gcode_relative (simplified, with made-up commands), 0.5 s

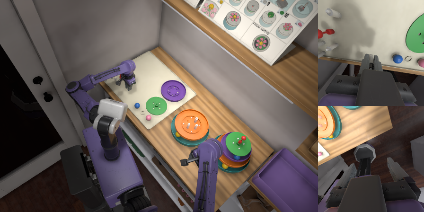R 371 -206 366, 0 0 -100, 0 -100 0, 94. L 317 507 91, 0 1 -100, 26 -96 -1, 15. Base. Camera 5 -383 1367, 29 45 -84, 90 -43 8

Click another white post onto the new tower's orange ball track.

T2 G91 G1 X67.6 Y-94.9 Z23.8 A0.0 B0.0 C0.0 S0.0
